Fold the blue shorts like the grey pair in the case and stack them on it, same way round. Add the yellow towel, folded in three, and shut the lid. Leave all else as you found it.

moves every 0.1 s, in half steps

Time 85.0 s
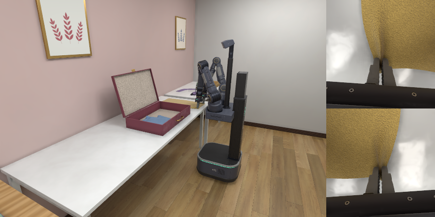C518 R624683842494600504548500587004e660554853 L599683798494600503548501588004e601555759

R493464504 L493464501
R491456506 L493456501
R489452505 L493452504
R486452505 L489452505
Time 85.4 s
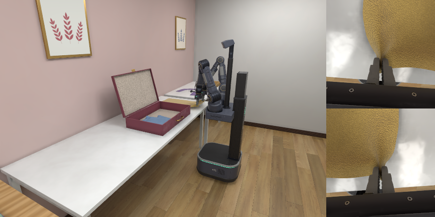C518 R622673844494600504548500588004e671553852 L597673799494600503548501588004e601553750

R481452510 L483452508
R477450514499500499500 L476450512
R470450518 L471450517500500497500
R464450521500500497500 L464450521
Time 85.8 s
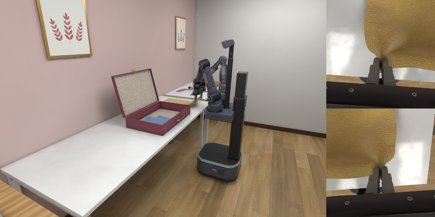C518 R616662847495600503548500588004e677552851 L591662802495600503548500587004e601552743

R459454523499500496500 L459456523497500497500
R454460525497500497500 L456462526497500497500
R450468529497500497500 L450468529497500497500
R447474532499500496500 L446472530499500496500
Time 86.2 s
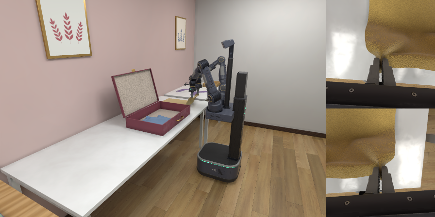C518 R605654853498600501548500588004e673552852 L580654808498600501548500587004e598553743

R442476535497502494500 L440476536497500494500
R437480536497502494500 L439480537497500494500
R436486540497500494500 L436486537496500496500
R436490537497500494500 L436490537497500497500
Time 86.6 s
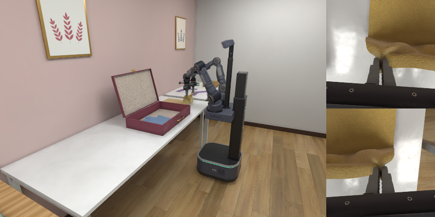C518 R593651860502600499549500587004e661555856 L568651815502600499548500587004e592557750

R439498534499500496500 L439498537499500496500
R442506535499500496500 L440506533497500494500
R443516536497500494500 L443516533497500494500
R444522535496500493500 L443522533497500494500
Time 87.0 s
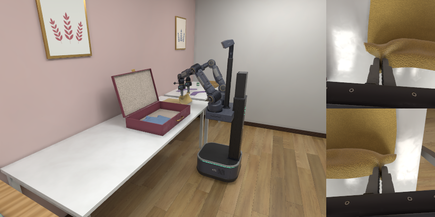C518 R578653869508600496549500587004e647562859 L553652824507600496549500587004e584564760

R447526532496500493500 L444526532496500493500
R450530529497500494500 L450530529496500493500
R450540529497500494500 L453540529496500493500
R453550529496500493500 L453550529496500493500
